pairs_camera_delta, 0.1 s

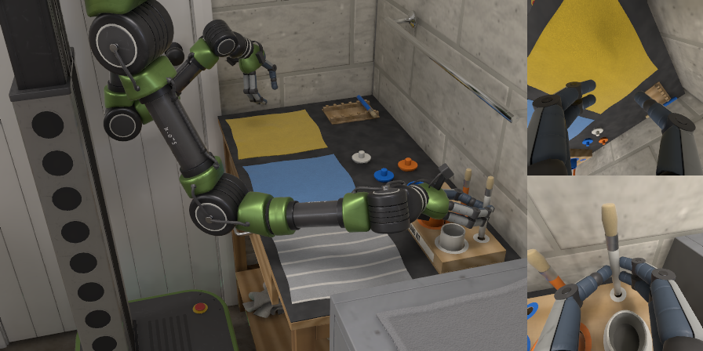R 443 69 1251, 96 18 19, 8 51 -86, 7, tips 0 -12 145, 12 12 147, -12 12 146. L 10 -239 1766, 38 74 55, 55 -66 51, 54, tips 0 36 146, 12 -35 146, -12 -35 146. Base. Camera 1649, -5 -85 -53

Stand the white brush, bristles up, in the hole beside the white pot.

R: position x=+0 y=+4 z=+3 grip=-7 thumb thumb_x=+0 thumb_y=+10 thumb_z=-5 index index_x=+0 index_y=-10 index_z=-4 middle middle_x=+0 middle_y=-9 middle_z=-4 | L: position x=+0 y=+0 z=+0 thumb thumb_x=+0 thumb_y=+0 thumb_z=-1 index index_x=+0 index_y=+0 index_z=+0 middle middle_x=+0 middle_y=+0 middle_z=+0
